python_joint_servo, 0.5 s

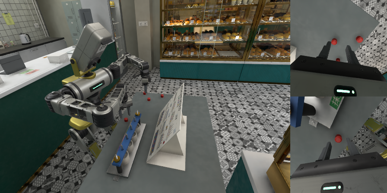R joints 88 -2 -94 115 -93 87 148, 231 72 903, 0 -1 -100, -51 -86 1, 48. L joints 85 112 -82 141 -86 90 -120, 219 379 945, 0 0 -100, -51 86 0, 48. Torso joints 385. Base. Camera 783 -521 1529, -46 72 -52, 86 51 -6
right.servo_j([1.543, -0.037, -1.647, 2.010, -1.623, 1.518, 2.587])
right.gripper.move(0.048)
left.servo_j([1.482, 1.952, -1.431, 2.469, -1.503, 1.577, -2.086])
left.gripper.move(0.048)
torso.move(0.385)
base.move(0.000, 0.000, 0.000)

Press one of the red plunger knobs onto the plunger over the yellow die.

right.servo_j([1.543, -0.037, -1.646, 2.010, -1.623, 1.518, 2.587])
left.servo_j([1.453, 2.202, -1.551, 2.414, -1.577, 1.474, -2.025])
